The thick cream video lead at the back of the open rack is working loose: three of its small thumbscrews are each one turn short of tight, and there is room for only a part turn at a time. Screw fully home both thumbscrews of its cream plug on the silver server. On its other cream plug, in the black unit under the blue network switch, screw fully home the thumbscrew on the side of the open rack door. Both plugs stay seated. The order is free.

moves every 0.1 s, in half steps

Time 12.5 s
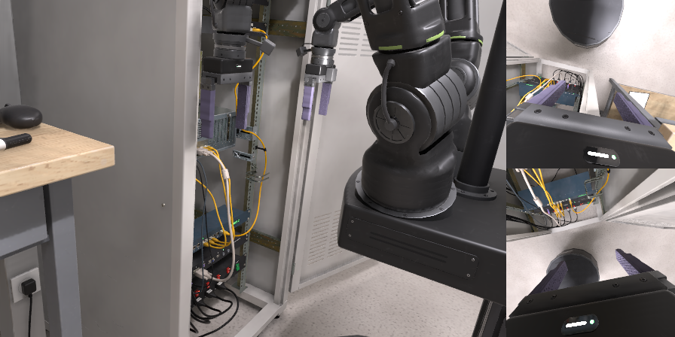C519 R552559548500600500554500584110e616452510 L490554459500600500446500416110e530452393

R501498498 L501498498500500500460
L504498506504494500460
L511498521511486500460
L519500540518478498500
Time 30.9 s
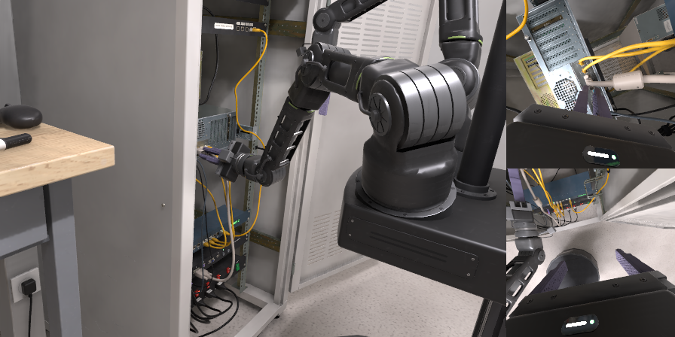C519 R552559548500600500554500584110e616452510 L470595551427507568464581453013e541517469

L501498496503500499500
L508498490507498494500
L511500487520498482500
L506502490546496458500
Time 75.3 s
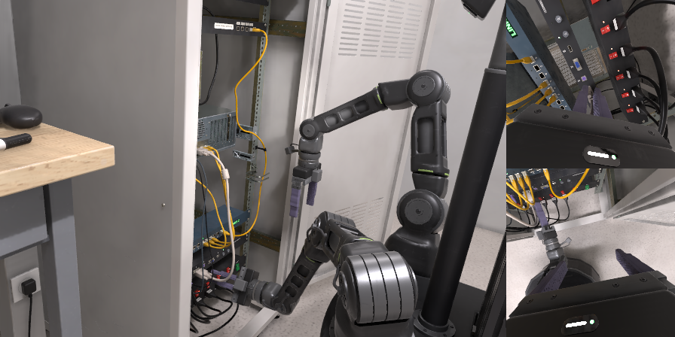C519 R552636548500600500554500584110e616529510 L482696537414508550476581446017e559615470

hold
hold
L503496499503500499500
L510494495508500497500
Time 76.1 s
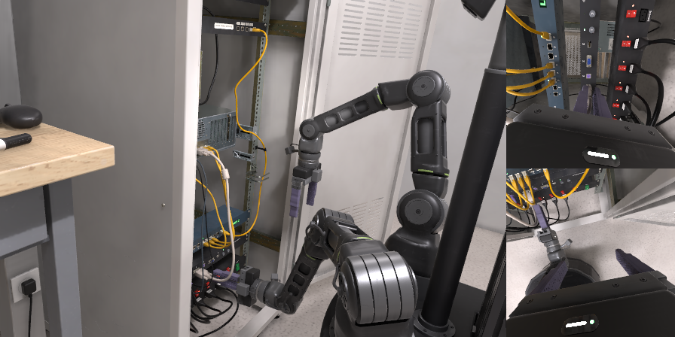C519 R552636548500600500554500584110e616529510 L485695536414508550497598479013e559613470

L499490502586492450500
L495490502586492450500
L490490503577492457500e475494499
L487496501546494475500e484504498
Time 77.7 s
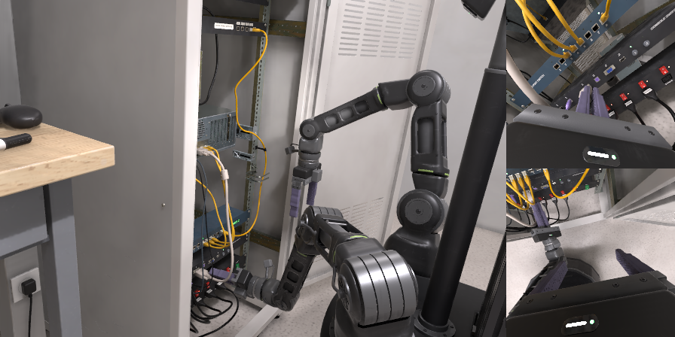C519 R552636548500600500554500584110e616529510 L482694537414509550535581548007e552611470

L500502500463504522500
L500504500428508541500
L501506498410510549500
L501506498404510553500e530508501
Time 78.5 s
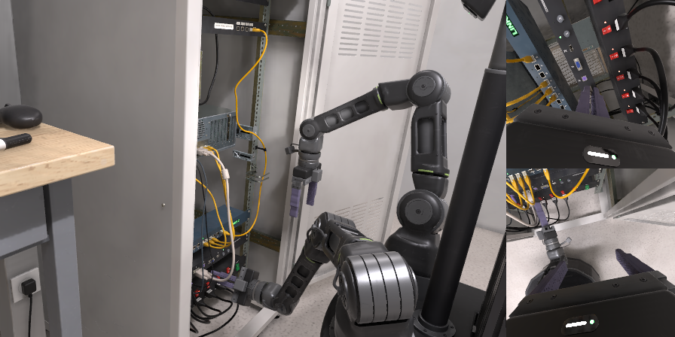C519 R552636548500600500554500584110e616529510 L482696537414508550476581447007e560615470

hold
hold
L499498497499498497510
L499498497498498499506
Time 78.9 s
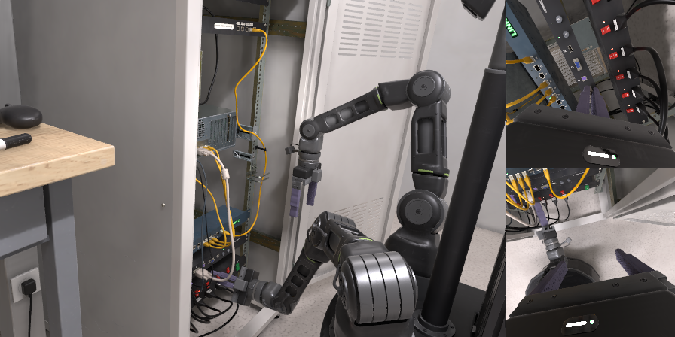C519 R552636548500600500554500584110e616529510 L482696537414508550476581446007e560615470

hold
L499498497501500498500
hold
hold
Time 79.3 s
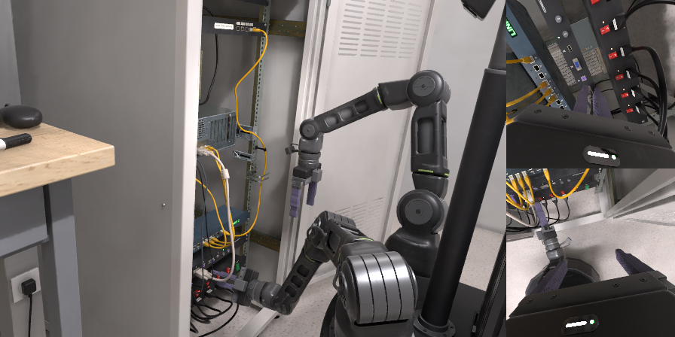C519 R552636548500600500554500584110e616529510 L482696537414509550477581446013e560615470

L503496497503498499500
L511496494510498495500
L516494493530496484500
L511492498561494466500
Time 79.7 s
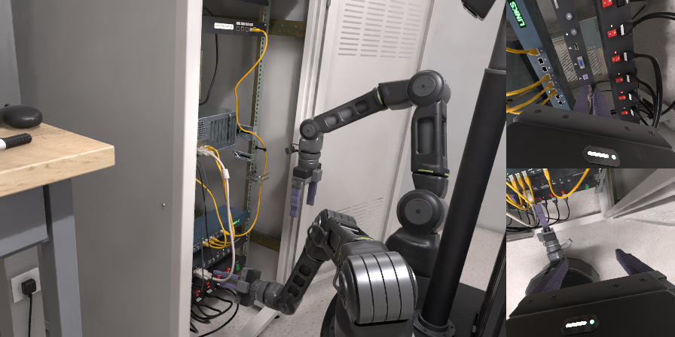C519 R552636548500600500554500584110e616529510 L485696536414509550486591460013e560613470

L504492501580492454500e491490501
L501490503585490452500e485490500
L499488502588490451500e474490501
L493490502588492451500e470490499
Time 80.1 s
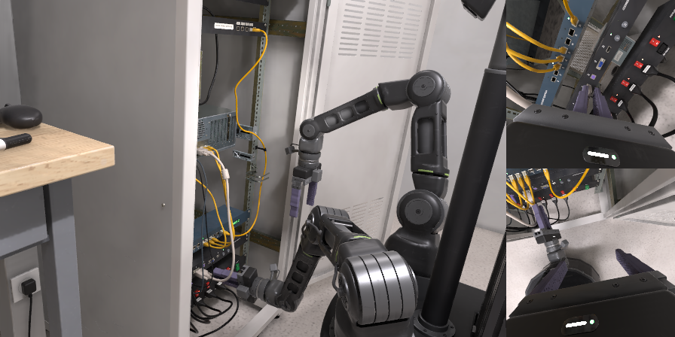C519 R552636548500600500554500584110e616529510 L484694536413509549524594525013e556611470

L489492502568494462500e479494498
L487498501536496480500e486504499
L489500502513500494500
L494500498503500499500
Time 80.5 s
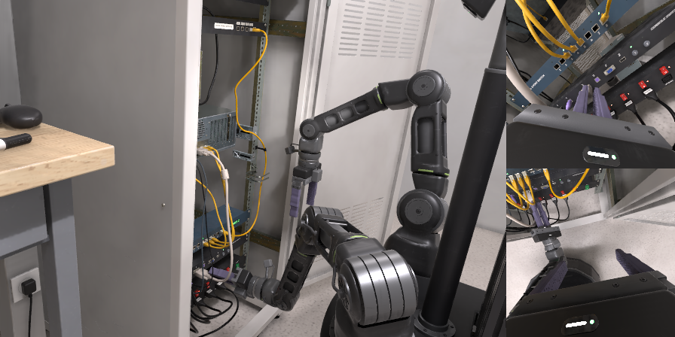C519 R552636548500600500554500584110e616529510 L482694537414508550535581548013e552611470

hold
hold
hold
L501500498500500500487
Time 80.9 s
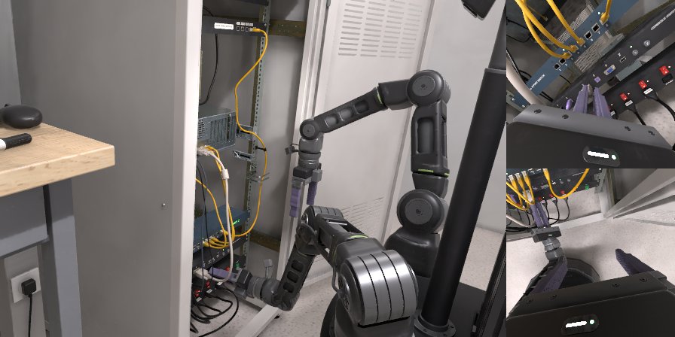C519 R552636548500600500554500584110e616529510 L482693537414509549535581547013e552610470

hold
hold
hold
L499498497
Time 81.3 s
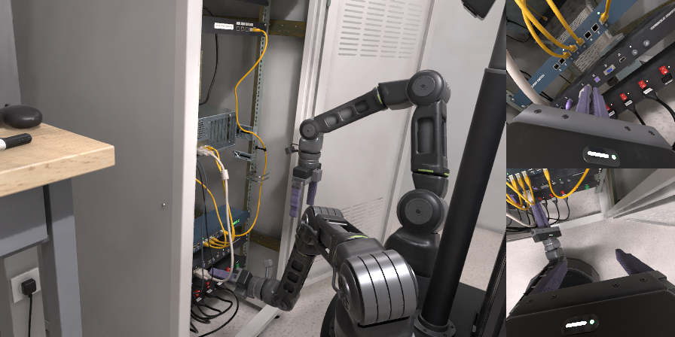C519 R552636548500600500554500584110e616529510 L482694537414509550535581547007e552611470

hold
L498500499486502508500
L500502500452504529500
L500504500422508545500
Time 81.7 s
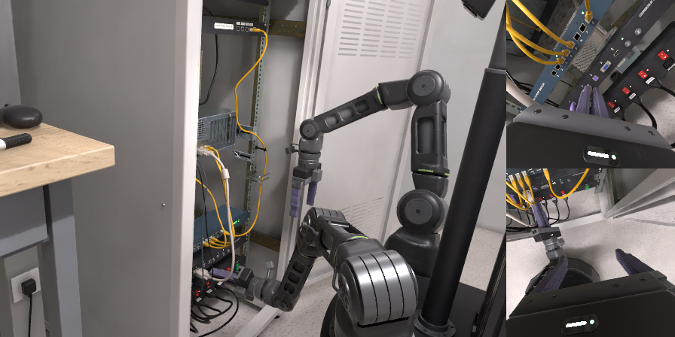C519 R552636548500600500554500584110e616529510 L482694537413508549527590533007e553612470

L500506500408510550500
L499506497403510555500e526510499
L500506496402510554500
L498506495416508544500
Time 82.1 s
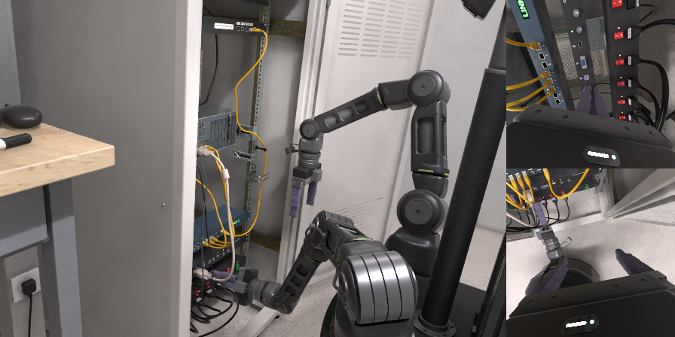C519 R552636548500600500554500584110e616529510 L482696537414508550483588456007e559614470

L499502497456504524500
L499500497487500506500
hold
hold
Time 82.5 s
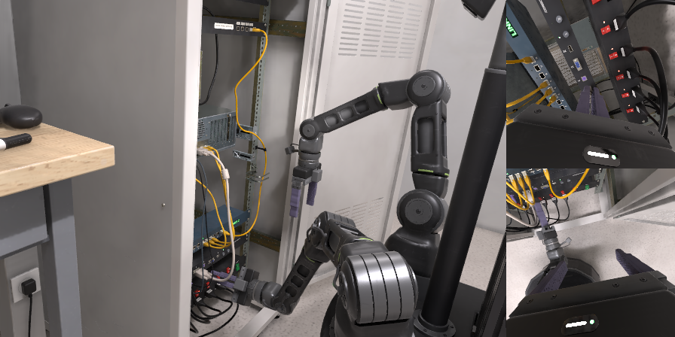C519 R552636548500600500554500584110e616529510 L482696537414508550476581446007e559615470

L499498497500498500510
L499498497500498500506
hold
L499498497501500498500
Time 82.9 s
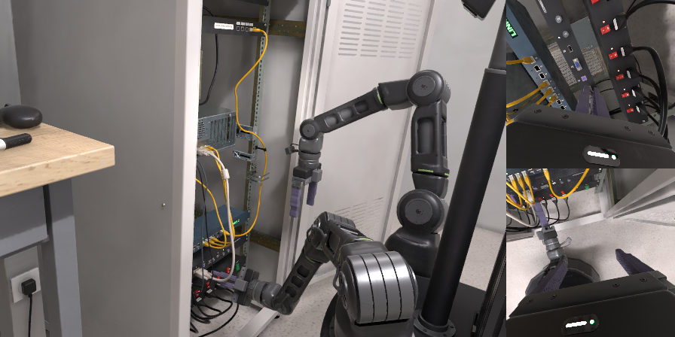C519 R552636548500600500554500584110e616529510 L482696537414508550476580446013e559615470

hold
hold
L503496499503498499500
L510494495509498495500
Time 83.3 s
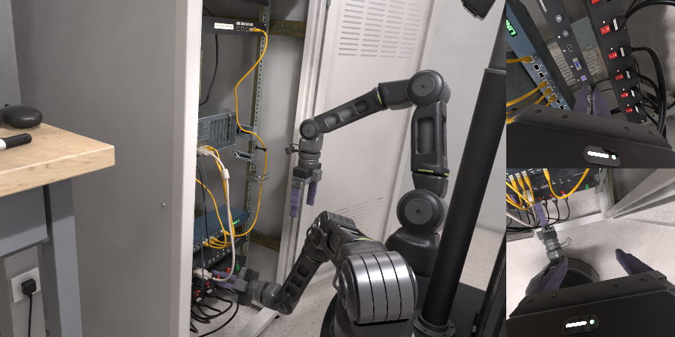C519 R552636548500600500554500584110e616529510 L483696537414509549478582447013e559615470

L514494492525498486500
L512494496555494470500e502492501
L506492500577492457500
L503490503585492452500
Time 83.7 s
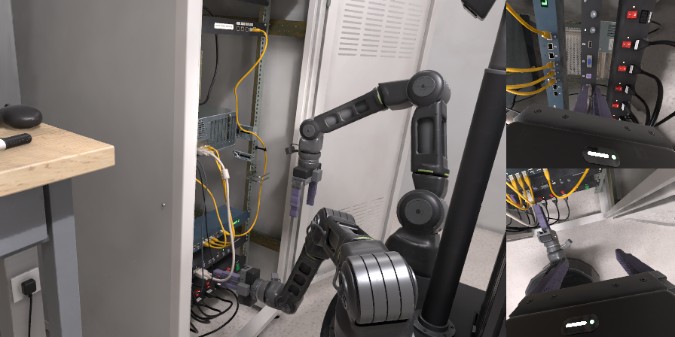C519 R552636548500600500554500584110e616529510 L485695536414509550498598480013e559612470

L497490501588492451500
L493490502586492450500e478488500
L490490503574492458500
L489496502544494476500
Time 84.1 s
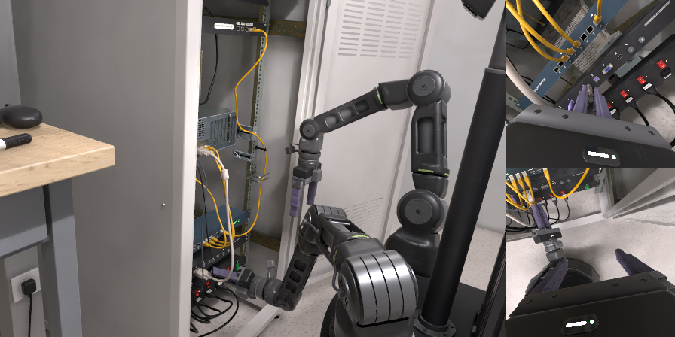C519 R552636548500600500554500584110e616529510 L483693537413509549534583545013e554610470

L489500502516498491500
L494500500
hold
hold
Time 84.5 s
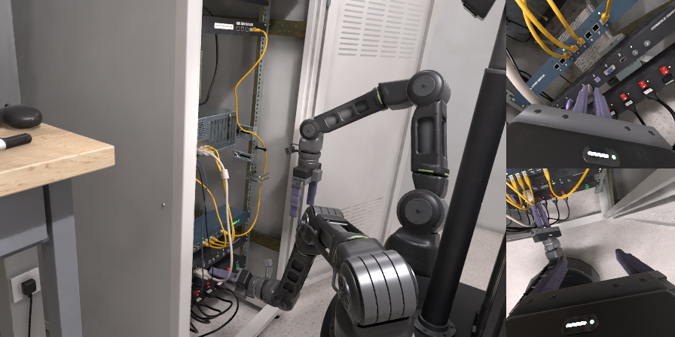C519 R552636548500600500554500584110e616529510 L482693537413509549535581548013e552611470

hold
L498500499500500500487
hold
hold
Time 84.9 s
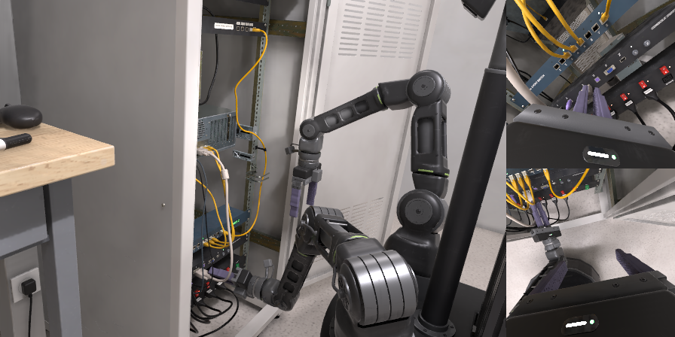C519 R552636548500600500554500584110e616529510 L482694537413509549535581547012e552611470

hold
hold
hold
L501498498495500502500
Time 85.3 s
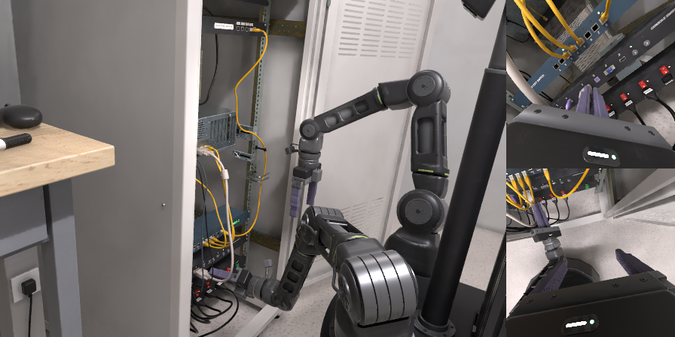C519 R552636548500600500554500584110e616529510 L482694537414509549535581547007e552611470

L501502498464504520500
L503504499428508541500
L501506498409510550500
L501506496403510555500e528510500
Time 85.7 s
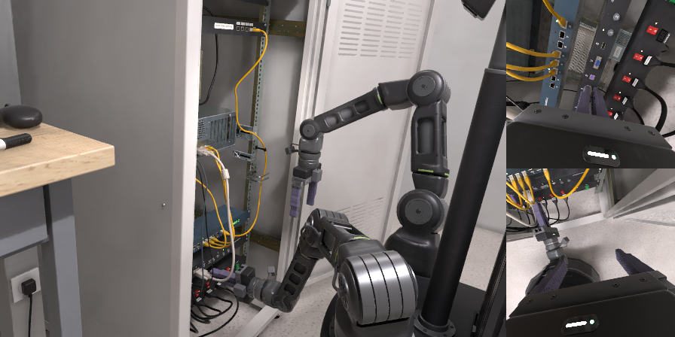C519 R552636548500600500554500584110e616529510 L482695538414508550506600495007e555613470

L500506496402510554500
L500506494408508550500
L500504496443504531500
hold
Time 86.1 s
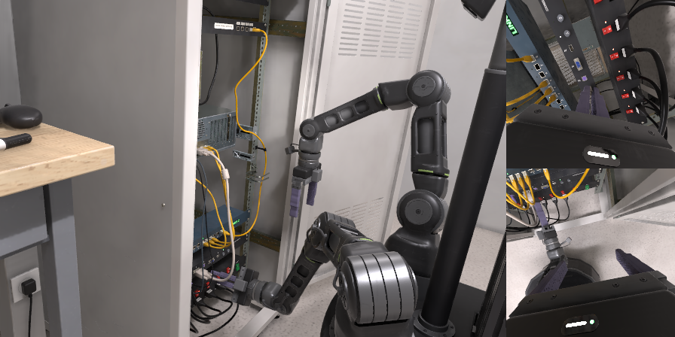C519 R552636548500600500554500584110e616529510 L482696537414508550476581447007e559615470

L501498498496500500500
hold
hold
L501498498498498499510
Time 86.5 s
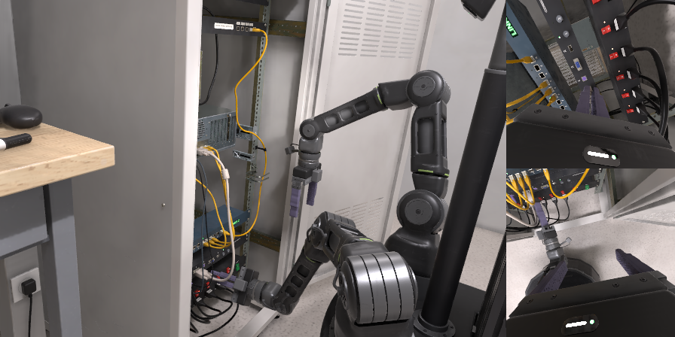C519 R552636548500600500554500584110e616529510 L482696537414508550476581446007e560615470

L501498498498498499506
hold
hold
hold
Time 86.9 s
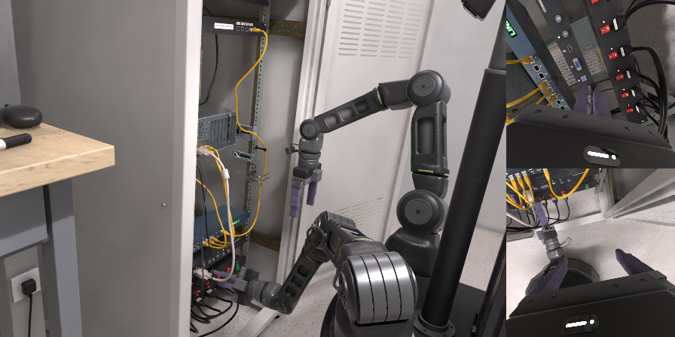C519 R552636548500600500554500584110e616529510 L482696537414509549477581445013e560615470

hold
L501498498503500499500
L507498494505500498500
L514496491514500492500
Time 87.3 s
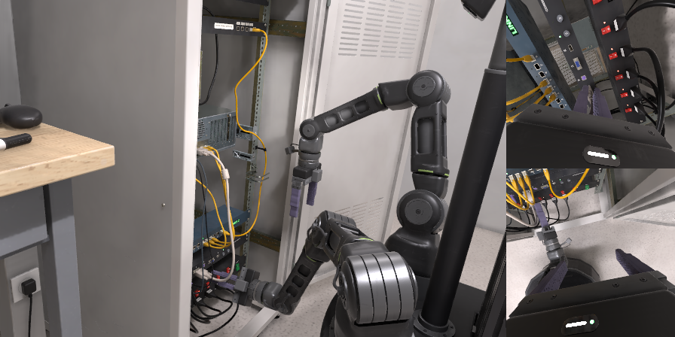C519 R552636548500600500554500584110e616529510 L483696536414509550478583448013e560614470

L513494494536496480500e504492501
L506492500558494467500e497492501
L503492503568494462500
L499492502569492461500
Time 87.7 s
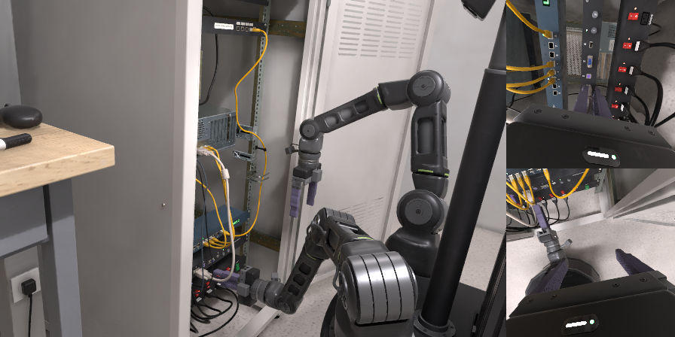C519 R552636548500600500554500584110e616529510 L485695536414509550503599488013e559612470

L495490502569492461500
L493494502566494464500
L489496502544496476500
L487498501519498490500
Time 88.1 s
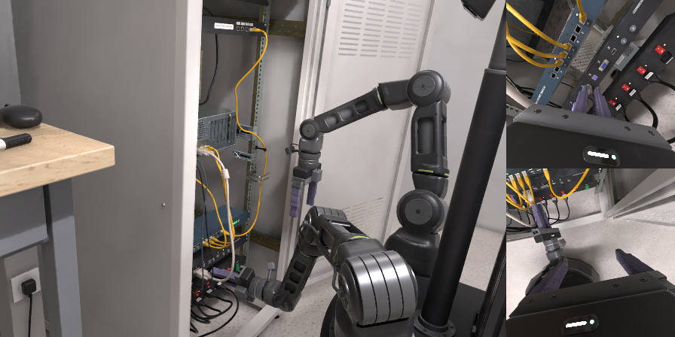C519 R552636548500600500554500584110e616529510 L483694537413509549525593528013e554611470

hold
L498500499
hold
hold
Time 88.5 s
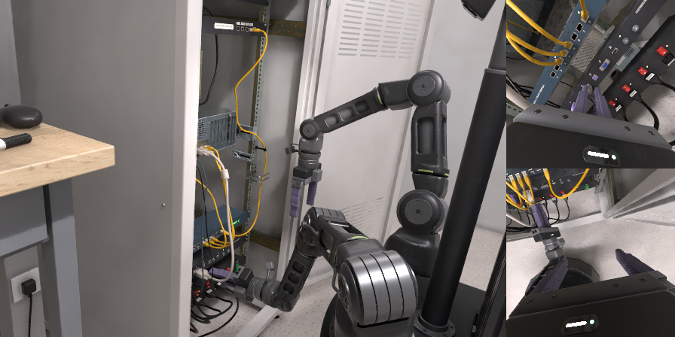C519 R552636548500600500554500584110e616529510 L482694537413509549526592529013e553612470

hold
L501498498500500500487
hold
hold
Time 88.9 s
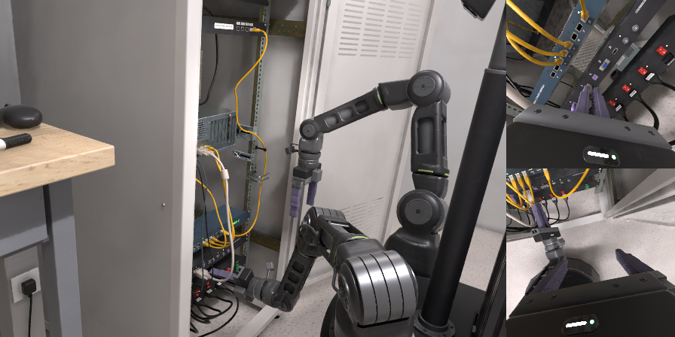C519 R552636548500600500554500584110e616529510 L482694537413509549526592528008e553611470

hold
hold
hold
L500498500491502505500
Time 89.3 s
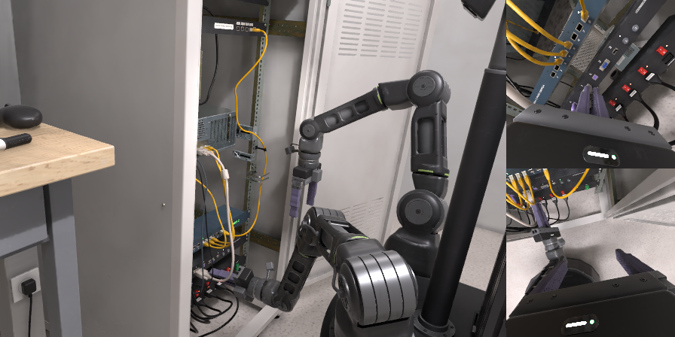C519 R552636548500600500554500584110e616529510 L482694537413509549525593528007e553611470

L500500500459504523500e514506501
L500504500428508541500
L500504500415510548500
L499504497421508542500e519508501
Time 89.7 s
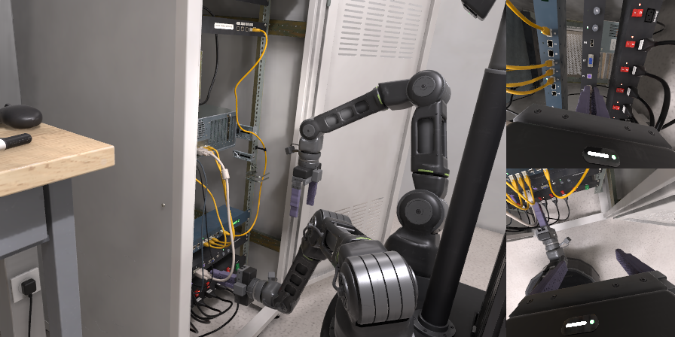C519 R552636548500600500554500584110e616529510 L482695537414508550495597476007e557614470

L501502498454504523500
L500500500
hold
L500500500500500500500
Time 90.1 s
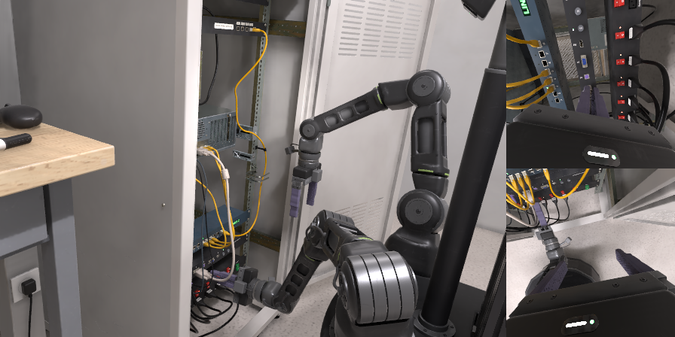C519 R552636548500600500554500584110e616529510 L482695537414508549488593464007e559614470

hold
hold
L500500500499500497517
hold
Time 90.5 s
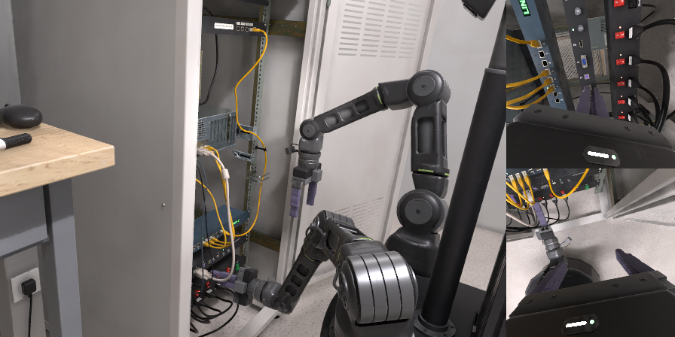C519 R552636548500600500554500584110e616529510 L482696537413508549488592464007e559614470

hold
hold
hold
hold
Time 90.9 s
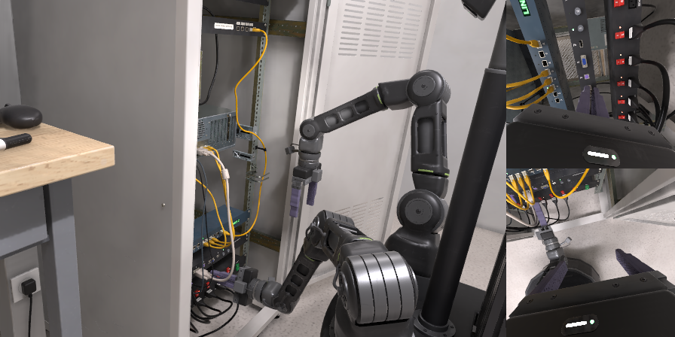C519 R552636548500600500554500584110e616529510 L482696537413508549488592464007e559614470

hold
hold
hold
hold
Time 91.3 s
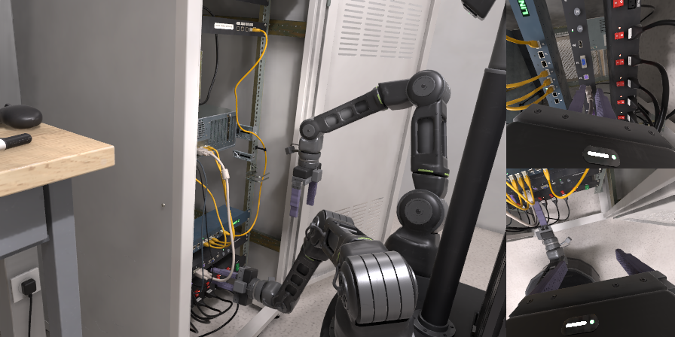C519 R552636548500600500554500584110e616529510 L482696537414509549489592463024e559614470

L501496496
L509496493
L521496491501502496500
L536494497505508483500
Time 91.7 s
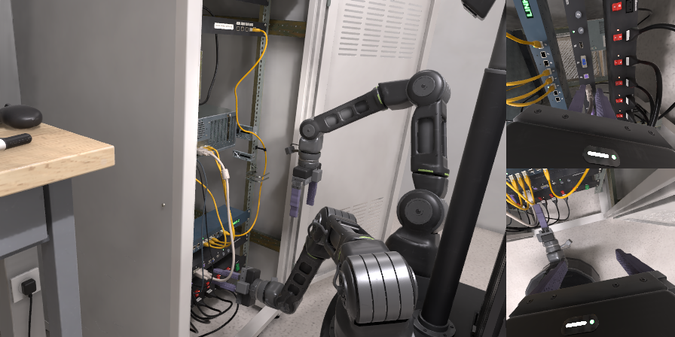C519 R552636548500600500554500584110e616529510 L486696536415512551491593464024e560612471

L547488506509514471500
L557476509510518463500
L560466513509518461500
L557456514508516464500e504402491
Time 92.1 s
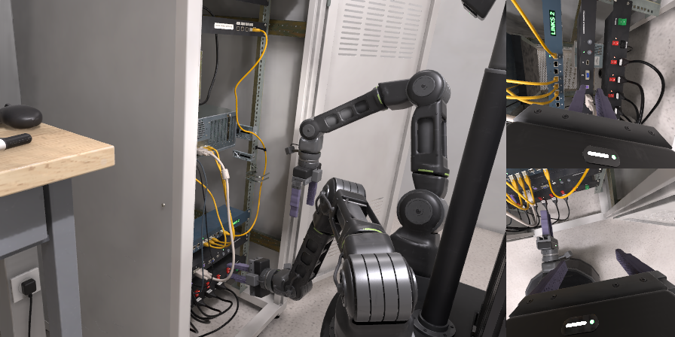C519 R552636548500600500554500584110e616529510 L496691538426527561510595470024e562593471

L551454513507514471500e501414486
L537460510504510478500
L523472507503508486500
L511484504503504493500
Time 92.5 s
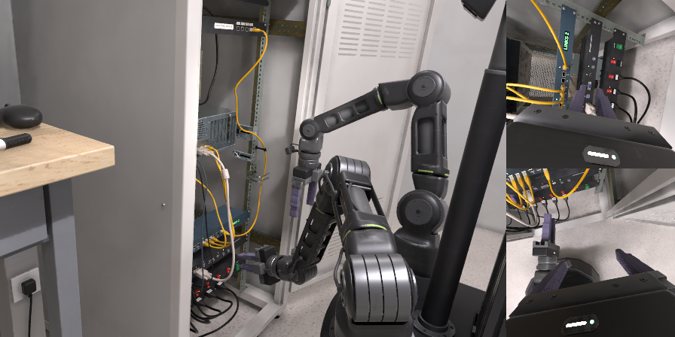C519 R552636548500600500554500584110e616529510 L505682540438537569525593472024e561578468

hold
hold
hold
hold
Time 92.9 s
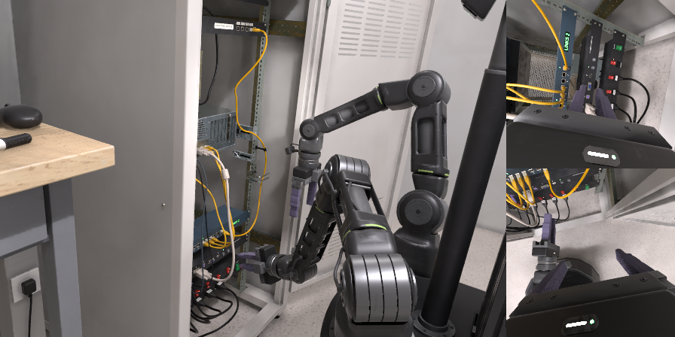C519 R552636548500600500554500584110e616529510 L506682540438538569526593472024e561577468

hold
L498498499
hold
hold
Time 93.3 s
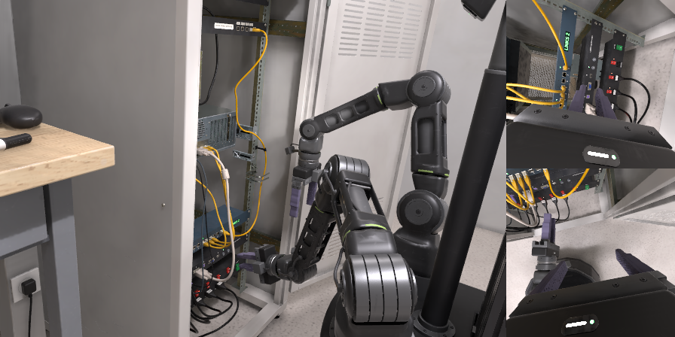C519 R552636548500600500554500584110e616529510 L505682540438538569525593472024e561577468

hold
hold
hold
hold
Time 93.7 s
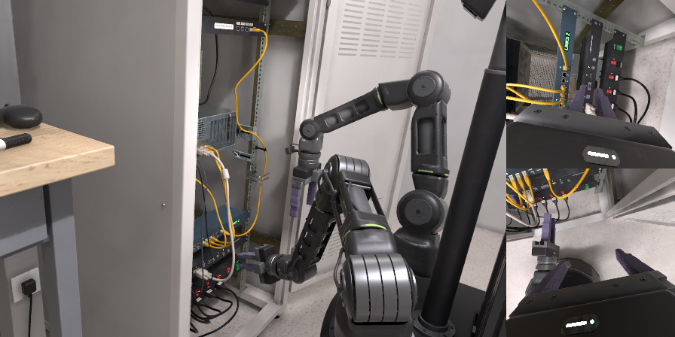C519 R552636548500600500554500584110e616529510 L505682540438538569525593472024e561577468

hold
hold
hold
hold
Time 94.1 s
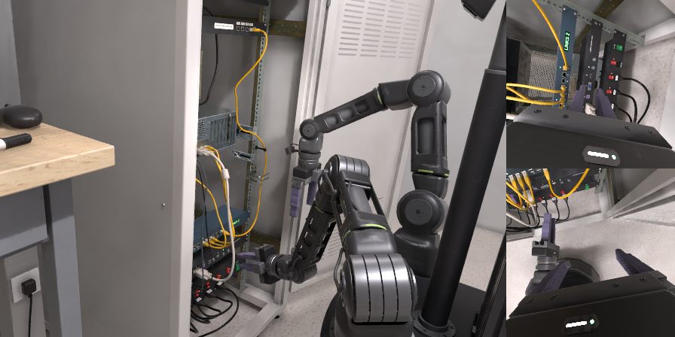C519 R552636548500600500554500584110e616529510 L505682540438538569525593472024e561577468

hold
hold
hold
hold
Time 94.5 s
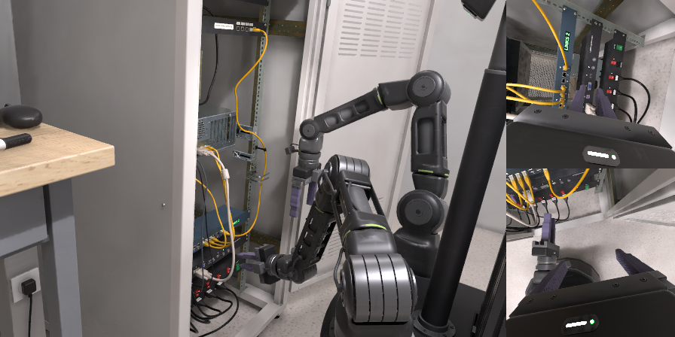C519 R552636548500600500554500584110e616529510 L505682540438538569525593472024e561577468

done
